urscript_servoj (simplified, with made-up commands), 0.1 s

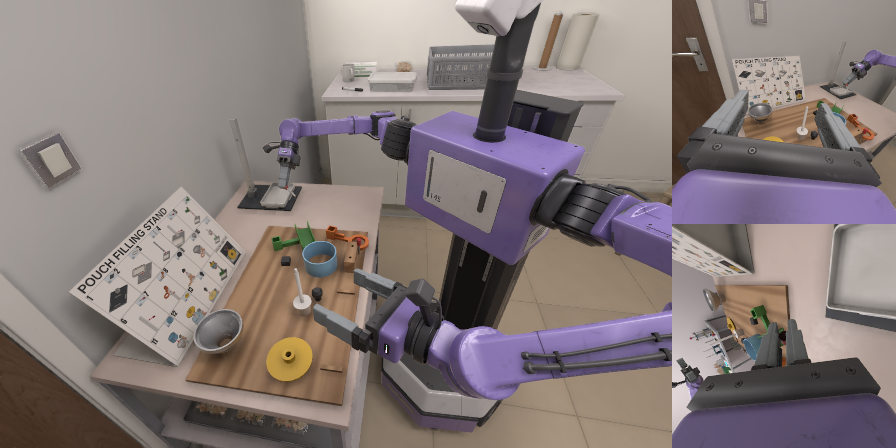R joints 109 131 76 101 95 89 -17, 310 -580 119, 57 43 -70, -45 -54 -71, 13. L joints 129 54 44 107 48 -41 67, 546 80 306, 27 -96 -7, -96 -26 -14, 94. Torso joints 652. Base. Camera 733 351 710, -45 -65 -62, -79 61 -6
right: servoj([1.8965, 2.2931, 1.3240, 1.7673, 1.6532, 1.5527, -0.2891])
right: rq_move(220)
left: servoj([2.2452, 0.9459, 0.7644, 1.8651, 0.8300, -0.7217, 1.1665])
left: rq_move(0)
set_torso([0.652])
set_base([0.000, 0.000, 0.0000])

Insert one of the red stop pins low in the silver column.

right: servoj([1.9170, 2.3047, 1.3190, 1.6926, 1.6513, 1.5191, -0.1576])
right: rq_move(255)
